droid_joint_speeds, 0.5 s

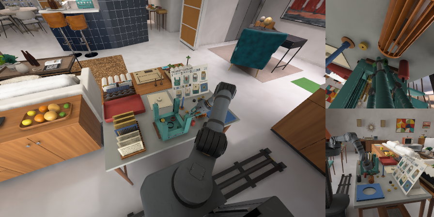R joints 54 -6 72 74 23 66 -60, 527 -311 42, 28 51 -81, -51 -63 -58, 26. Torso joints 799. Base. Camera 13 139 852, 62 -25 -74, -37 -93 0

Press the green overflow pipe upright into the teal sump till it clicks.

[-0.08, 0.17, -0.12, 0.26, 0.25, -0.14, 0.90, 0.86, 0.000, 0.000, 0.000, 0.000]
